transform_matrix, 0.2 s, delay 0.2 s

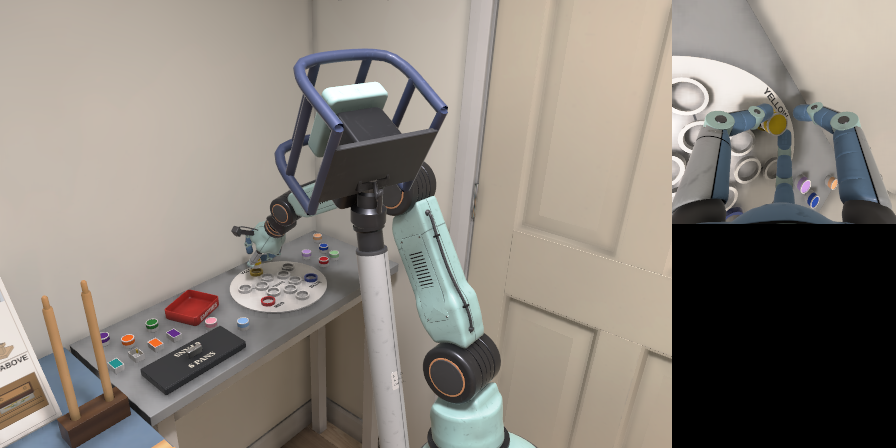R 622 179 58, 60 17 -78, 61 -73 31, 29, tips 0 -23 146, 18 10 145, -20 13 146. Base. Camera -656 670 787, 78 -46 -42, -51 -86 0
matrix: 0.516 0.607 0.605 0.622 0.662 -0.731 0.169 0.179 0.544 0.313 -0.778 0.058; gripper: 0.029; thumb: 0.000 -0.023 0.146; index: 0.018 0.010 0.145; middle: -0.020 0.013 0.146
base: 0.000 0.000 0.000

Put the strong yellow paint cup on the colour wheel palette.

matrix: 0.516 0.607 0.605 0.622 0.662 -0.731 0.169 0.179 0.544 0.313 -0.779 0.042; gripper: 0.014; thumb: 0.000 -0.020 0.145; index: 0.017 0.010 0.145; middle: -0.018 0.010 0.145
